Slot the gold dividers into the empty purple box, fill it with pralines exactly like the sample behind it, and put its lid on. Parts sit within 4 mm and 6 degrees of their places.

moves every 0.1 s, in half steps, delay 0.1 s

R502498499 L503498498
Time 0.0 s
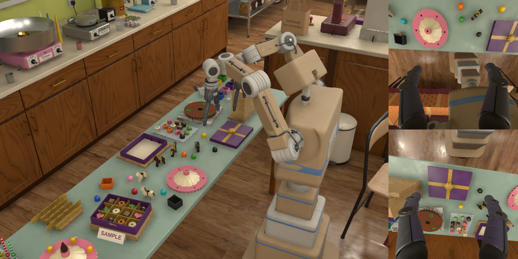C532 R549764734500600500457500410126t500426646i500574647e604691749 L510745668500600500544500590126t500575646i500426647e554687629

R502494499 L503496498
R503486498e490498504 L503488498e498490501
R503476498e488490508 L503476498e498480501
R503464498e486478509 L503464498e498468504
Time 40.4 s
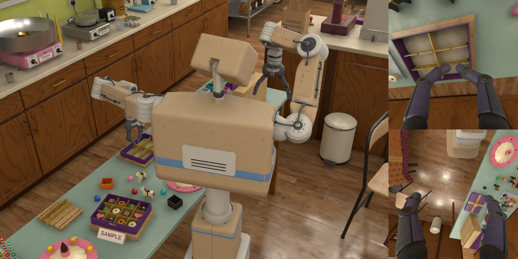C532 R575712655500600500404500529126t500426646i500574647e599643606 L412797694504600505434506425009t500513646i500488646e395699650

L429498389500542500500
L431496388499542498500
L428496387497542499500
L429498389498542501500e468502394
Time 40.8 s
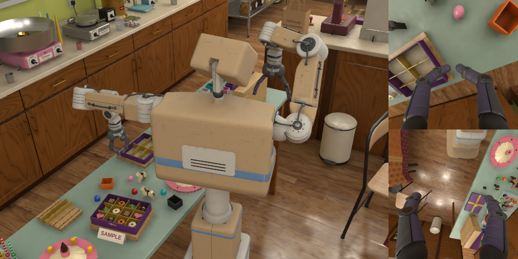C532 R575712655500600500404500529126t500426646i500574647e599643606 L397797671505600503415506448009t500513646i500487646e380698628

L430498390500542500500e476504395
L430498390500544500500e485498398
L430496390498544501500e493490407
L430496390498542501500e501482416
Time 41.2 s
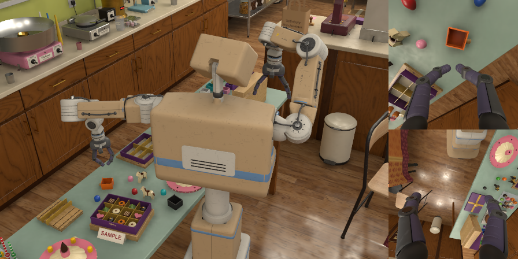C532 R575712655500600500404500529126t500426646i500574647e599643606 L382797649506600502403506476009t500513646i500487646e375698604

L429496389500542500500e506482420
L426496388500544500500e507476429
L428498387500544500500e510476441
L429498389501544502500e512478455
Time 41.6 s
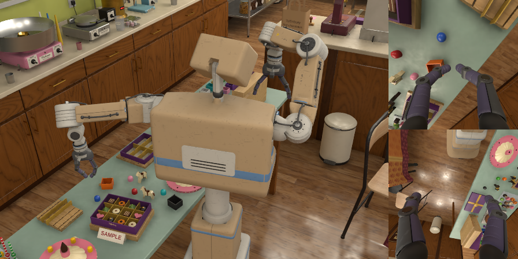C532 R575712655500600500404500529126t500426646i500574647e599643606 L366797626507600499400507507009t500513646i500487646e375694587

L430498390501544502500e510478460
L428496387499544503500
L430504390498542501500
L433514395500540500500
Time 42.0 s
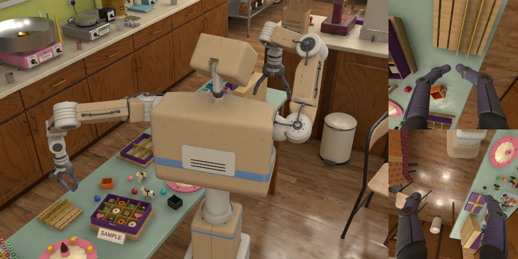C532 R575712655500600500404500529126t500426646i500574647e599643606 L351797603506600498407506536009t500513646i500487646e378689578

L445530417501532502500
L469546451
L489542479
L498520494
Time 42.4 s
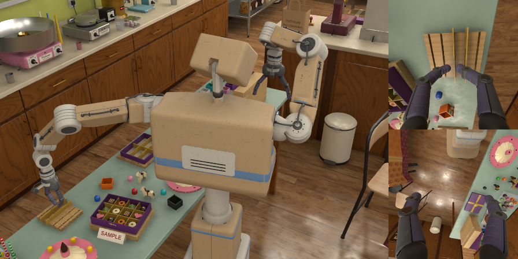C532 R575712655500600500404500529126t500426646i500574647e599643606 L342805589505600497415506552009t500513646i500487646e377694579

hold
hold
hold
L504510500
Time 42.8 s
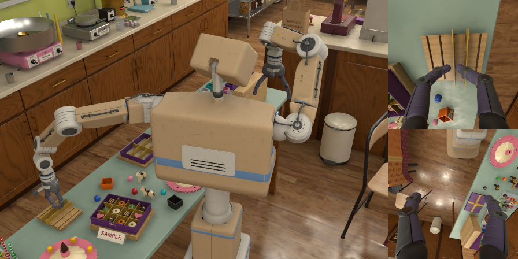C532 R575712655500600500404500529126t500426646i500574647e599643606 L341806589505600497415506552009t500513646i500487646e377696580

L506522501e502532499
L503528501e503542498
L502528499e501544502
L502518499
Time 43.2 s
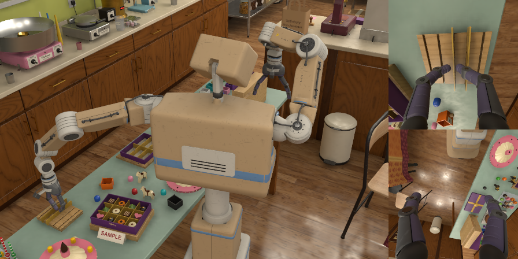C532 R575712655500600500404500529126t500426646i500574647e599643606 L342812589505600497415506552009t500513646i500487646e377701579

hold
hold
hold
Lt500495500i500504500
hold
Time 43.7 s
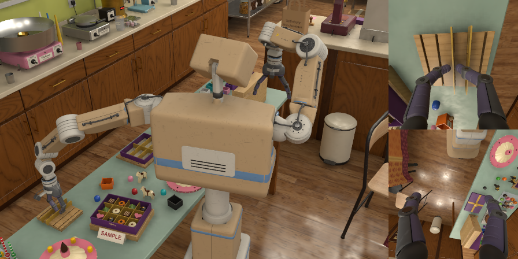C532 R575712655500600500404500529126t500426646i500574647e599643606 L342813589505600497415506552009t500513646i500487646e378704580

Lt500495500i500504500
Lt500495500i500505500
L503480498t500498500i500505500
L502450496t500496498i500505498e500474481
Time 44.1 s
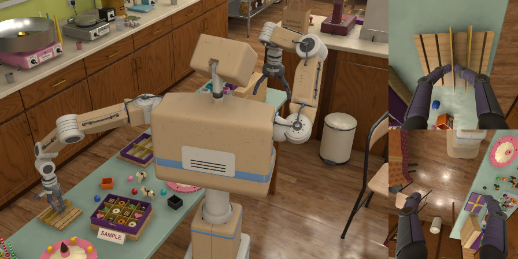C532 R575712655500600500404500529126t500426646i500574647e599643606 L342813589505600497415506552000t500508647i500491647e378704580

L508422505500504500500t500493496i500511494
L517402520500508500500t500489494i500515492
L537416547500518500500
L560452583501534497500t500489495i500515493
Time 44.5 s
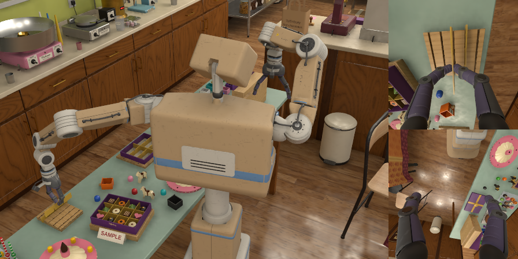C532 R575712655500600500404500529126t500426646i500574647e599643606 L343800591504600496416505554000t500507646i500492646e378694575

L574486605501544497500
L576498613499548498500
L576498613500548500500
L576496608502548499500
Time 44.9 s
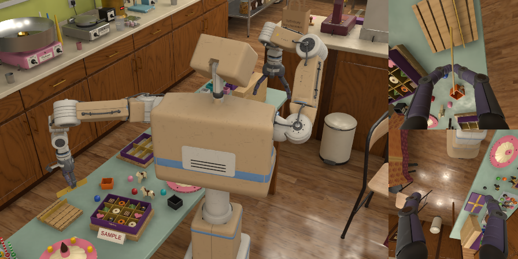C532 R575712655500600500404500529126t500426646i500574647e599643606 L357794611503600495434506575000t500506646i500492646e377687581

L579496609502548499500e488516574
L578498607502546499500e492524584
L576498608502546499500e496526590
L575496611502548499500e503526602
